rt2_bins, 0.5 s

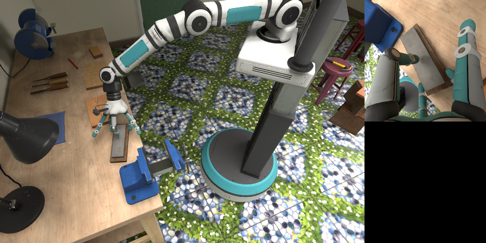R 572 548 935, -25 47 -85, 39 -75 -53, 80, tips 0 -34 142, 100 -32 140, 40 38 146, -40 37 146, -92 -30 144. Camera 84 958 1699, 25 -58 -77, -92 -39 0

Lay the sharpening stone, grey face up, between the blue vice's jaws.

0 118 142 195 128 128 129 150 128 128 128 122 130 131 128 128 128 128 128 128 129 129 128
